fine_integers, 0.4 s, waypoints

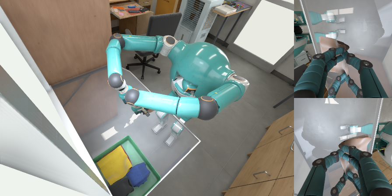R 445 -156 871, -42 10 -90, -90 12 43, 0, tips 0 -7 146, 12 4 146, -12 3 146. L 446 -62 873, -42 -4 -91, 90 -13 -41, 0, tips 0 6 146, 12 -6 146, -12 -5 146. Base. Camera 814 227 1574, -50 -38 -78, -71 69 12
44450,-15638,87057,18604,-21438,-5197,0,0,-726,14562,1152,410,14602,-1151,349,14627,44621,-6165,87298,-21245,-18842,5082,0,0,584,14586,1151,-619,14558,-1152,-502,14641,0,0,0

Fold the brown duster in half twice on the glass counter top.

48340,-15963,86617,18692,-21542,-4940,0,0,1691,13128,1152,-1314,13665,-1151,-1442,13659,48518,-6485,86854,-21343,-18943,4921,0,0,-1848,13128,1151,1027,13777,-1151,1278,13677,-4,5,1
